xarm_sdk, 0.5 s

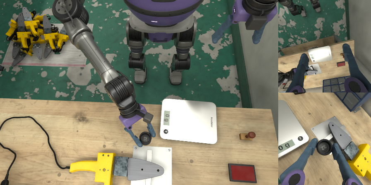R 739 -52 82, 57 39 -72, 64 -76 9, 42. L 471 205 298, 0 0 -100, 0 100 0, 100. Camera 836 -24 761, -37 -8 -93, -6 100 -6
right.set_servo_cartesian([739.2, -52.2, 82.4, 172.8, -43.2, 44.9])
right.set_gripper_position(359)
left.set_servo_cartesian([471.0, 205.1, 297.8, -179.9, 0.0, -179.9])
left.set_gripper_position(850)

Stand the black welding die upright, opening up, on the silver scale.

right.set_servo_cartesian([684.7, 42.6, 100.8, 176.7, -41.7, 42.1])
right.set_gripper_position(318)
left.set_servo_cartesian([471.1, 205.1, 297.8, -179.9, 0.0, -179.9])
